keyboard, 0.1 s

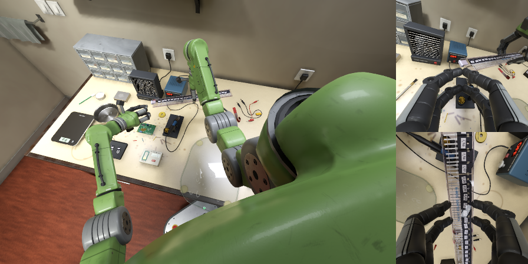R -7 624 563, 0 100 0, -17 0 99, 37, tips 18 -27 145, 18 26 145, -18 26 146, -18 -27 146. L -253 613 467, 38 46 80, 92 -28 -28, 0, tips 18 7 146, 18 -6 146, -18 -6 145, -18 7 145. Head -32 60. Camera 844, 0 87 49, 100 0 0

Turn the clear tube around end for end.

R> x15 L> a2 w5 q1 l5
